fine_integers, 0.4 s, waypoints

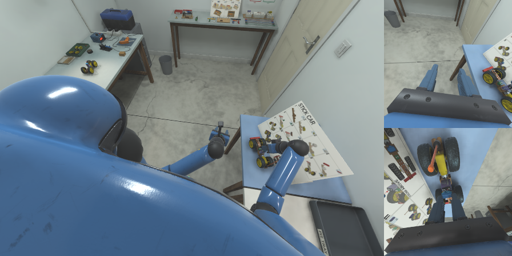R 568 -202 904, 29 23 -93, -61 80 0, 21. L 490 75 979, 80 11 -58, 14 -99 0, 49. Base. Camera 88 35 1636, 43 26 -86, 52 -86 0
56834,-20193,90411,-8853,26307,1751,2074,49013,7524,97890,-27370,-1929,-14044,4876,0,0,0

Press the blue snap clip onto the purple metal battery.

56785,-20182,89605,-8857,26299,1737,19,49018,7527,97894,-27370,-1929,-14045,4877,12,2,1
